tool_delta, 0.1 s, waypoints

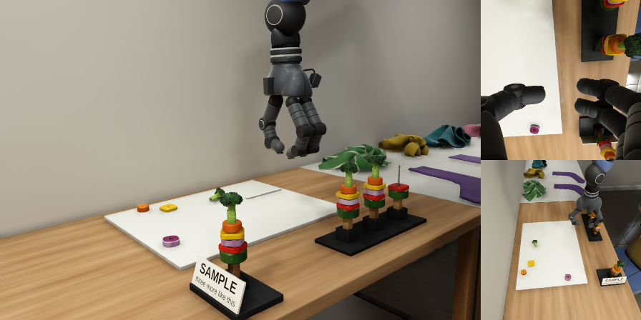R 89 177 845, 1 100 0, 51 -1 -86, 39, tips 0 -32 159, 15 29 160, -15 30 160. Camera 349, -1 21 98, 100 4 0

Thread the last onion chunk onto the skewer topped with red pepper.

R452484515501499500501t500500500i500500500m500500500
